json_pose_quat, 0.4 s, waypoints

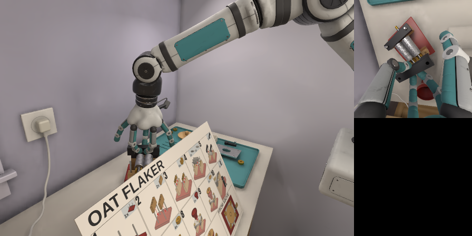R 604 385 951, 15 -3 -99, -69 71 -13, 20, tips 0 -19 147, 89 -29 145, 10 14 147, -10 15 146, -90 -30 144. Base. Camera 166 722 1259, 62 -70 -36, -73 -68 4
{"arm": {"position": [0.604, 0.385, 0.951], "rotation": [0.063, -0.378, 0.922, -0.044], "gripper": 0.020, "thumb": [0.000, -0.019, 0.147], "index": [0.089, -0.029, 0.145], "middle": [0.010, 0.014, 0.147], "ring": [-0.010, 0.015, 0.146], "little": [-0.090, -0.030, 0.144]}, "base": [0.000, 0.000, 0.000]}

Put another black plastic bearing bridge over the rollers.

{"arm": {"position": [0.603, 0.390, 0.934], "rotation": [0.069, -0.398, 0.914, -0.044], "gripper": 0.005, "thumb": [0.000, -0.008, 0.141], "middle": [0.007, 0.004, 0.141], "ring": [-0.008, 0.006, 0.142], "little": [-0.089, -0.029, 0.145]}}
